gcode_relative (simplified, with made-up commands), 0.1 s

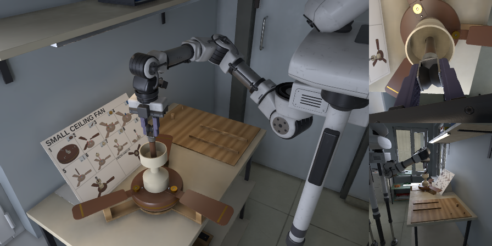R 606 279 1107, 0 0 -100, -96 -28 0, 26. Base. Camera 102 836 1624, 46 -69 -55, -84 -54 -2

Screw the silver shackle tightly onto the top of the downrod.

G91 G1 X0.0 Y0.0 Z0.0 A0.1 B-0.1 C-0.2 S42.4
